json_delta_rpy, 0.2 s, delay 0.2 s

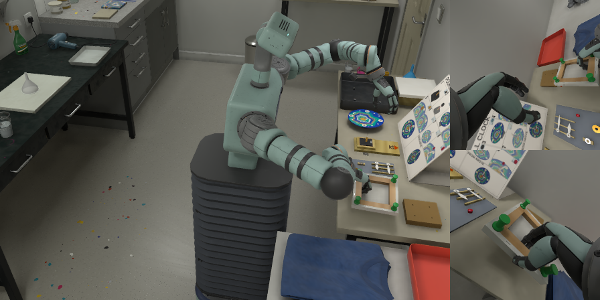R 413 -93 936, 3 24 -97, 100 -3 2, 24, tips 13 21 104, 17 58 105, 3 58 105. L 473 101 1169, 9 3 -99, -76 65 -5, 44, tips 13 -11 104, 18 -68 105, 4 -67 105. Base. Camera 193 -1427 2005, -16 80 -58, 98 20 0

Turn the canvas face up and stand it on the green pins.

{"right": {"position": {"x": 0.4, "y": -1.4, "z": 15.9}, "rotation": {"roll": 8.4, "pitch": -1.4, "yaw": 1.3}, "grip": 0.11}, "left": {"position": {"x": -2.6, "y": -14.7, "z": -4.7}, "rotation": {"roll": -0.3, "pitch": -0.7, "yaw": -3.8}, "grip": 0.55}}
